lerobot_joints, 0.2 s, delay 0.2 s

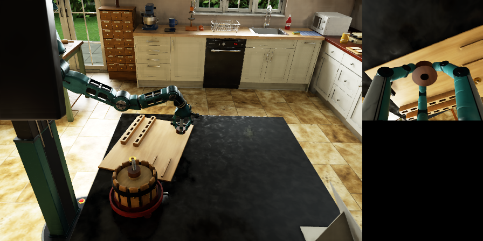R joints -7 55 52 12 -72 158, 688 92 117, -4 -5 -100, -88 -48 6, 43, tips 0 -26 152, 27 16 151, -28 16 152. Torso joints 764. Base. Camera 754 -1160 952, -5 85 -53, 100 7 2
{"j1.pos": -7.4, "j2.pos": 54.8, "j3.pos": 52.0, "j4.pos": 11.7, "j5.pos": -72.3, "j6.pos": 158.1, "grip.pos": 29, "thumb_x.pos": 0.0, "thumb_y.pos": -25.9, "thumb_z.pos": 151.5, "index_x.pos": 27.5, "index_y.pos": 15.9, "index_z.pos": 151.4, "middle_x.pos": -28.2, "middle_y.pos": 16.3, "middle_z.pos": 152.0, "t1.pos": 763.5, "forward.pos": 0.0, "left.pos": 0.0, "turn_left.pos": 0.0}

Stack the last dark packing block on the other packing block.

{"j1.pos": 2.2, "j2.pos": 59.2, "j3.pos": 56.8, "j4.pos": 12.1, "j5.pos": -83.7, "j6.pos": 159.0, "grip.pos": 20, "thumb_x.pos": 0.0, "thumb_y.pos": 2.5, "thumb_z.pos": 135.8, "index_x.pos": -8.5, "index_y.pos": -3.1, "index_z.pos": 129.4, "middle_x.pos": 9.7, "middle_y.pos": -5.6, "middle_z.pos": 127.8, "t1.pos": 763.5, "forward.pos": -0.2, "left.pos": 0.0, "turn_left.pos": 0.0}
